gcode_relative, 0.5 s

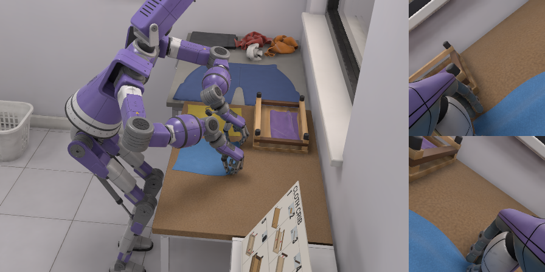R 487 -296 15, 0 0 -100, 100 -6 0, 1, tips 15 31 124, 23 46 124, 6 47 124, -10 43 56. L 487 -95 23, 3 0 -100, -100 6 -3, 37, tips 15 -21 124, 24 -73 126, 6 -73 126, -10 -40 66. Base. Camera 502 -1955 1209, -7 84 -53, 99 10 3

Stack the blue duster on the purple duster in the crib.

T1 G91 G1 X0.0 Y0.0 Z0.0 A0.0 B0.0 C0.0 S0.0
T2 G91 G1 X3.8 Y-0.9 Z-8.5 A0.0 B0.0 C0.0 S36.8
